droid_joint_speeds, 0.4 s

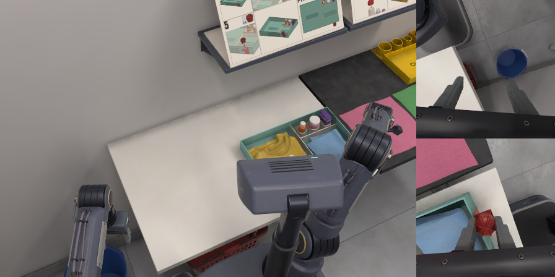R joints 7 8 -50 99 -6 59 -126, 268 -540 69, 0 -1 -100, -96 30 0, 28. L joints -72 -29 -51 112 -40 96 0, 292 318 173, 0 0 -100, 43 90 0, 70. Torso joints 406. Base. Camera -293 269 1274, 57 -24 -79, -42 -91 -2

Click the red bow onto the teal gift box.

[0.00, -0.01, 0.00, -0.01, -0.01, 0.01, 0.01, 1.00, 0.00, 0.00, 0.00, 0.00, 0.00, 0.00, 0.00, 0.36, 0.001, 0.000, 0.000, 0.000]
